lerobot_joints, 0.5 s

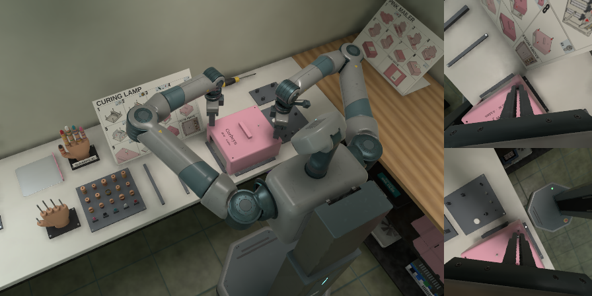R joints 95 34 -83 139 -80 93 -128, 386 -120 144, 0 0 -100, -80 59 0, 7. L joints 103 27 -100 105 -80 83 140, 572 84 128, 0 -1 -100, 89 -45 0, 8. Torso joints 626. Base. Camera -354 589 1464, 49 -30 -82, -47 -88 4
{"right_j1.pos": 95.4, "right_j2.pos": 34.0, "right_j3.pos": -82.8, "right_j4.pos": 139.3, "right_j5.pos": -79.8, "right_j6.pos": 93.1, "right_j7.pos": -127.7, "right_grip.pos": 6, "left_j1.pos": 102.6, "left_j2.pos": 26.9, "left_j3.pos": -99.6, "left_j4.pos": 105.0, "left_j5.pos": -80.2, "left_j6.pos": 83.1, "left_j7.pos": 139.8, "left_grip.pos": 6, "t1.pos": 625.7, "forward.pos": 0.0, "left.pos": 0.0, "turn_left.pos": 0.0}

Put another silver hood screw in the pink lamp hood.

{"right_j1.pos": 95.2, "right_j2.pos": 34.6, "right_j3.pos": -82.9, "right_j4.pos": 139.8, "right_j5.pos": -80.0, "right_j6.pos": 93.1, "right_j7.pos": -127.8, "right_grip.pos": 0, "left_j1.pos": 102.6, "left_j2.pos": 26.9, "left_j3.pos": -99.7, "left_j4.pos": 105.0, "left_j5.pos": -80.2, "left_j6.pos": 83.2, "left_j7.pos": 139.8, "left_grip.pos": 0, "t1.pos": 625.7, "forward.pos": 0.0, "left.pos": 0.0, "turn_left.pos": 0.0}
